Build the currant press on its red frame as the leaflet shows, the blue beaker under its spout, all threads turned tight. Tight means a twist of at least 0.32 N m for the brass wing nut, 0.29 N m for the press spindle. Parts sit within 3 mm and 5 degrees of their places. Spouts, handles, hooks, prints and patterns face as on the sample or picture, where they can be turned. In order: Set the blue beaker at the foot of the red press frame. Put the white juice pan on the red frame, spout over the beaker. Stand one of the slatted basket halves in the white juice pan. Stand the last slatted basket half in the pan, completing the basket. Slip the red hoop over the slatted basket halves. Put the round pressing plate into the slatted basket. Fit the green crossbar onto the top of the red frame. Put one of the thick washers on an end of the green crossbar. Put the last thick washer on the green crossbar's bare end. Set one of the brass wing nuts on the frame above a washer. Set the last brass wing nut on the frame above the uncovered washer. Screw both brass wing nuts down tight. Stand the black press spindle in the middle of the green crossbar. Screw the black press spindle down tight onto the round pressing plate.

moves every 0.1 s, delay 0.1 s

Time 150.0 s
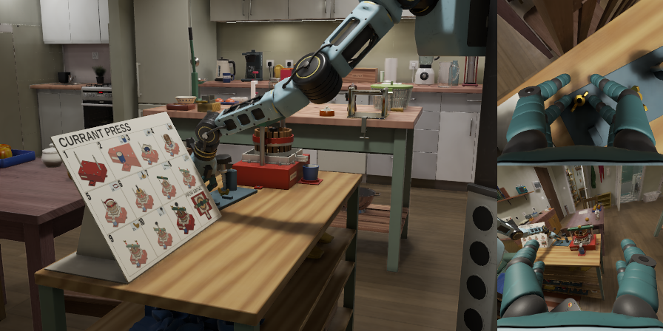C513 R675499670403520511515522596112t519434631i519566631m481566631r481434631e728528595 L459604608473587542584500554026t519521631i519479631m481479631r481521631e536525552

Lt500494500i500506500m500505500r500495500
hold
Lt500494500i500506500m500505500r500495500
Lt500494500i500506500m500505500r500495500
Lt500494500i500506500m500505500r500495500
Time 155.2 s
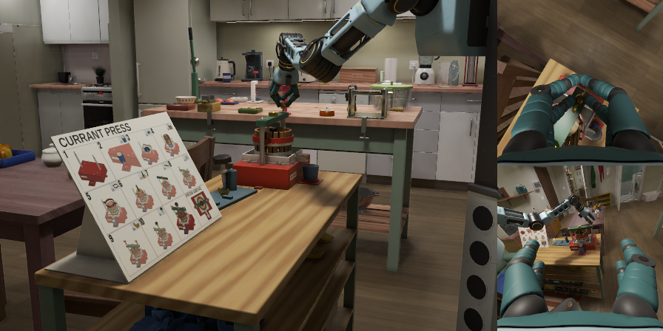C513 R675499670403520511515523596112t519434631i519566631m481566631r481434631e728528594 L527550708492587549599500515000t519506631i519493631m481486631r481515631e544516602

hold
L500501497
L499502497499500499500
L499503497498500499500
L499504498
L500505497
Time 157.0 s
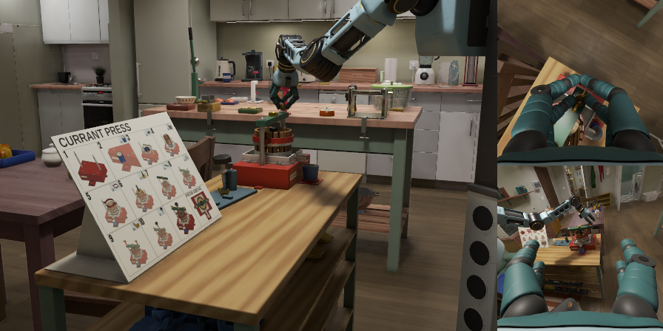C513 R675499670403520511516523596112t519434631i519566631m481566631r481434631e728528594 L527552708493588548599500515000t519506631i519493631m481486631r481515631e545515603

L500498497t500505500i500496500m500501499r500499499
L500490497t500512501i500488501m500495500r500505500
L500481495t500514501i500486501m500493500r500507500
L499476481500498500500m500493500
L498477464500497499500m500496500
L496480445501495499500i500497500
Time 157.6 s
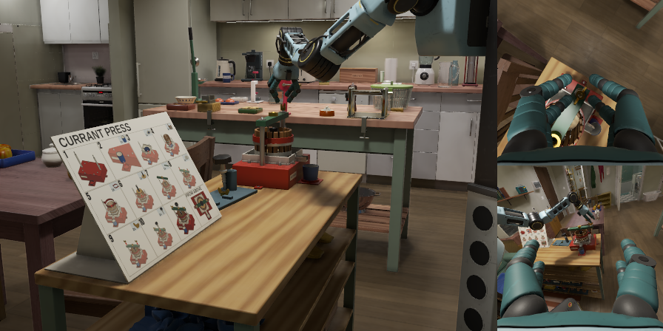C513 R675499670403520511515523596112t519434631i519566631m481566631r481434631e728528594 L527545705492588548599500516024t519521631i519480631m481479631r481521631e544515602

L495483432502494498500
L492489425503492499500
L489496423503490499500
L484505424502488499500e494511447
L479513426500486498500
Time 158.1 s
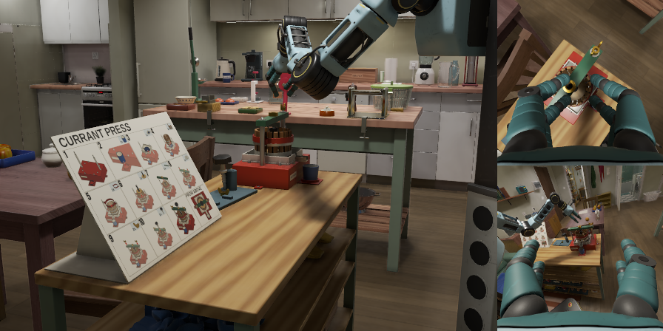C513 R675499670403520511515523596112t519434631i519566631m481566631r481434631e728528594 L524539675487585551596499527027t519522631i519478631m481478631r481522631e538525578

L474521429498484497500
L470528431496483497500
L468533435493481496500
L467537438491480494500
L467540440489480492500
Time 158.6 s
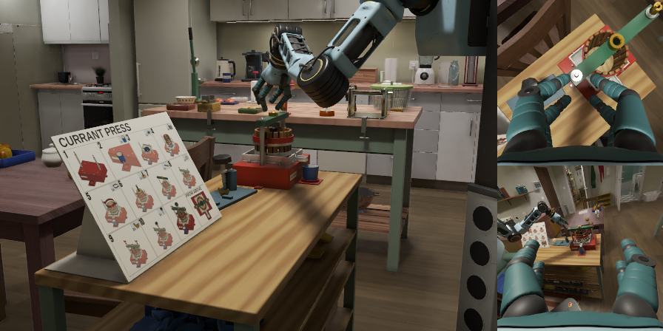C513 R675499670403520511515523596112t519434631i519566631m481566631r481434631e728528594 L512548646479588543586497550027t519522631i519478631m481478631r481522631e539527550

L468543441487481491500
L471547443486482490500
L473551447486484490500
L475558455488486490500e497501508
L475564465489488491500e495502516
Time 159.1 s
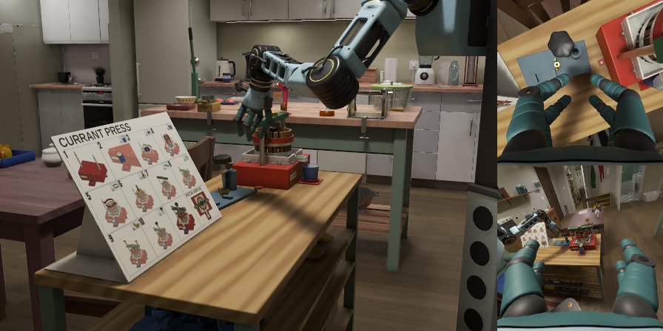C513 R675499670403520511515523596112t519434631i519566631m481566631r481434631e728528594 L499568621483597520569497572027t519522631i519478631m481478631r481522631e543527540

L474566476491490492500
L475564485493492494500
L479552492496495497500
L484538496498497499500
R500501497500500500500 L491521498
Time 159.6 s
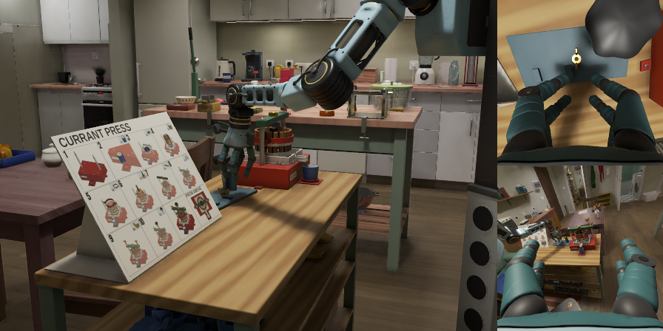C513 R675499670403520511516523596112t519434631i519566631m481566631r481434631e728528594 L489594613492599507559499581027t519522631i519478631m481478631r481522631e541528548

L496510498
hold
hold
hold
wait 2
R500500497 L500502499
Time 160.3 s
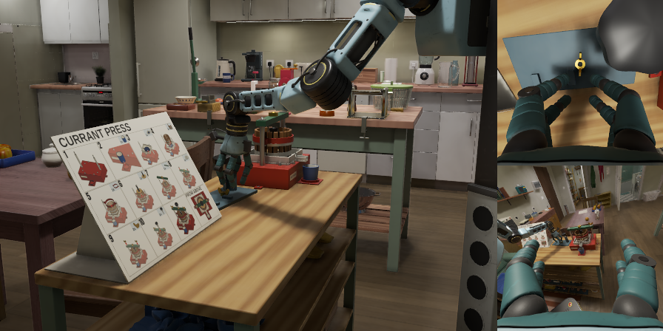C513 R675499670403520511516523596112t519434631i519566631m481566631r481434631e728528594 L487597613492599507559500581027t519522631i519478631m481478631r481522631e541528551

L500503499
hold
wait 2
L500509498499501500500t500495500i500505500m500505500r500495500
L499517498
L499522498t500495500i500505500m500505500r500495500
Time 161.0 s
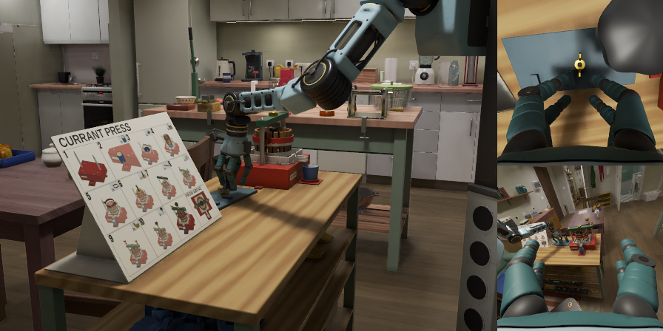C513 R675499670403520511516523596112t519434631i519566631m481566631r481434631e728528594 L487598613491599506559500581026t519521631i519479631m481479631r481521631e541529551

L499520498500501500500t500498499i500503499m500503499r500497499
L500514498t500493498i500510497m500509497r500491497
Lt500497499i500504499m500504499r500497499
Lt500495498i500508497m500508497r500492497
Lt500503502i500496502m500497502r500503502
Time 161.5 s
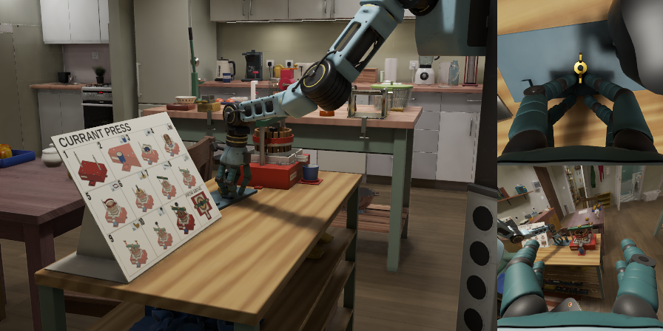C513 R675499670403520511516523596112t519434631i519566631m481566631r481434631e728528594 L487605613491599506560501580008t519513630i519488630m481488629r481513629e541529554

Lt500503502i500496502m500496502
Lt500498501i500500502m500500502r500500502
Lt500495500i500503501m500503501r500497501
Lt500494499i500504500m500504500r500495500
Lt500495500i500505500m500505500r500495500
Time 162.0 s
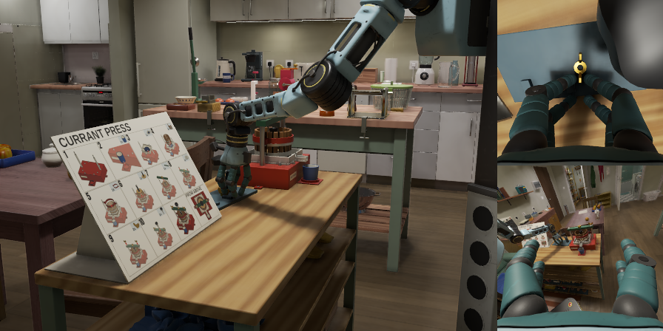C513 R675499670403520511516523596112t519434631i519566631m481566631r481434631e728528594 L487605613491599506560501580007t519511631i519488631m481488631r481512631e541529554

Lt500495500i500505500m500505500r500495500
Lt500500501i500501500m500505500r500495500
Lt500498499i500504499m500502499r500497499
Lt500493496i500511495m500509495r500491495
Lt500488494i500517491m500515491r500485491
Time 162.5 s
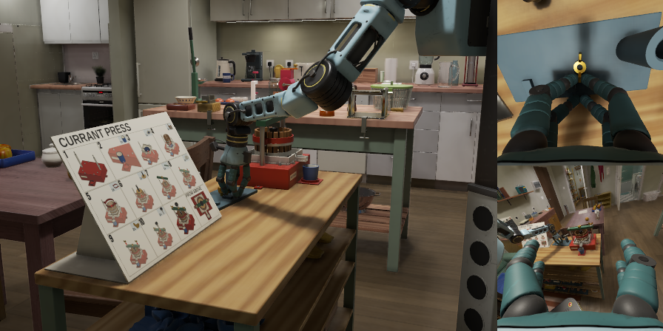C513 R675499670403520511516523596112t519434631i519566631m481566631r481434631e728528594 L487605613491599506560501580002t519508632i519490631m481493631r481507631e541529554

Lt500488493i500520489m500517490r500483490
Lt500488494i500519490
hold
hold
hold
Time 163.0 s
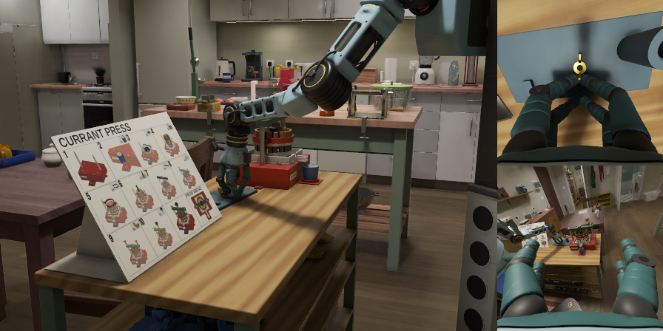C513 R675499670403520511516523596112t519434631i519566631m481566631r481434631e728528594 L487605613491599506560501580000t519506630i519492631m481495630r481505630e541529554

hold
hold
hold
hold
hold
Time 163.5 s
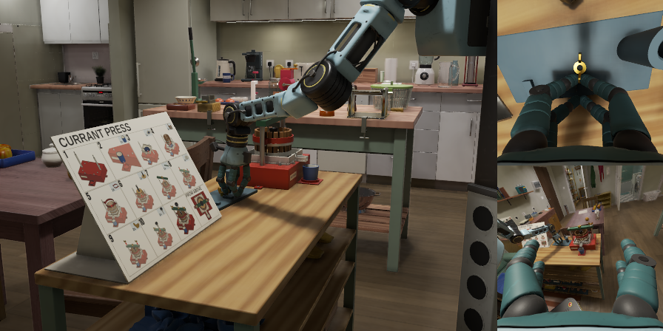C513 R675499670403520511516523596112t519434631i519566631m481566631r481434631e728528594 L487605613491599506560501580000t519506630i519492631m481495630r481505630e541529554

hold
hold
hold
L500491498
L500479498
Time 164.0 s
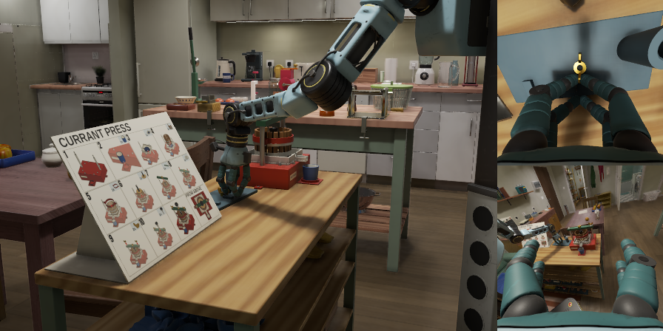C513 R675499670403520511516523596112t519434631i519566631m481566631r481434631e728528594 L487605613491599506560501580000t519506630i519492631m481495630r481505630e541529554

L500464498
L500456497
L500459498e491492496
L499468499
L499482499
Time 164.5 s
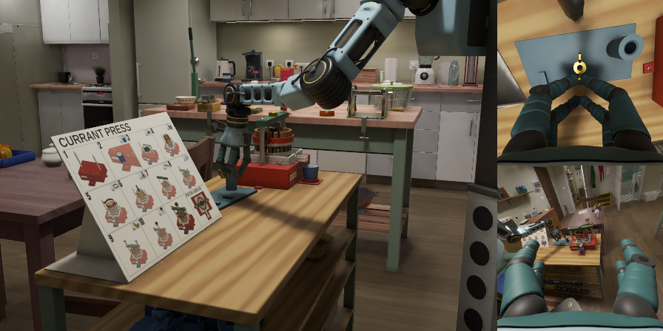C513 R675499670403520511516523596112t519434631i519566631m481566631r481434631e728528594 L487590613491599506560501580000t519506630i519492631m481495630r481505630e540527548

hold
hold
hold
hold
B502498506
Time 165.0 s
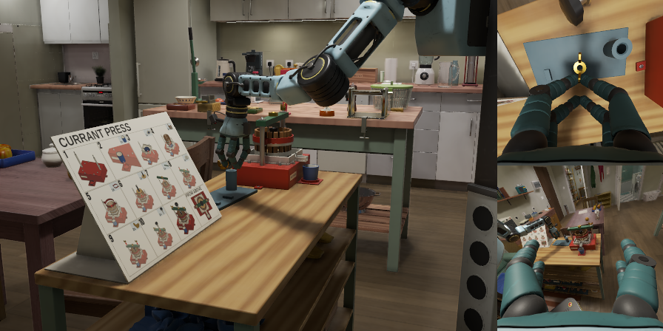C513 R675499670403520511516523596112t519434631i519566631m481566631r481434631e728528594 L487585613491599506560501580000t519506630i519492631m481495630r481505630e539526547

B504495516
B508492529
B511489539
L500502500 B514485549
B517483558
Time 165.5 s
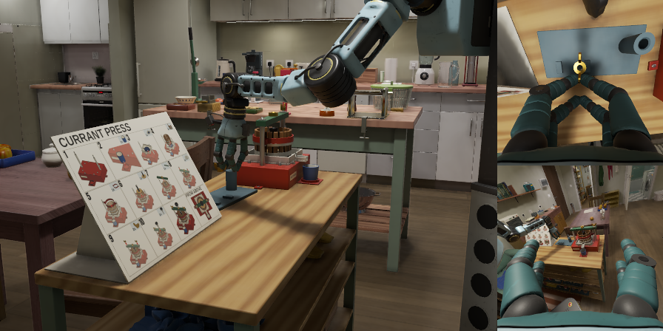C513 R668499677402520502506523597112t519434631i519566631m481566631r481434631e728528605 L485585603491599505552501585000t519506630i519492631m481495630r481505630e542526544

B519481567
B520480572
B521479576
B523478578
B524478579
